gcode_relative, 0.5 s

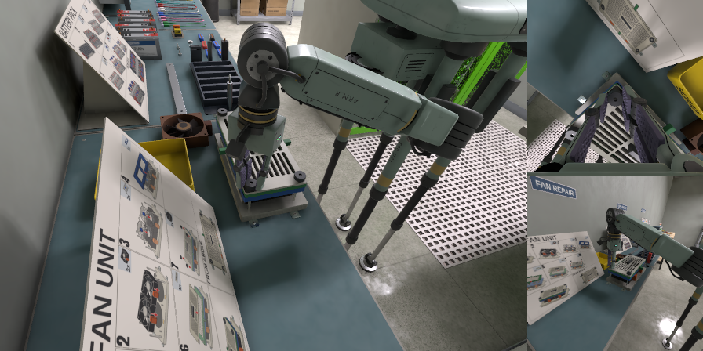R 631 255 116, -1 0 -100, 72 -69 0, 23. Base. Camera 769 623 513, -29 -65 -70, -94 31 9

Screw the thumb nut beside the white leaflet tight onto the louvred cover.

G91 G1 X-0.3 Y0.1 Z-0.3 A0.0 B0.2 C-63.6 S11.5
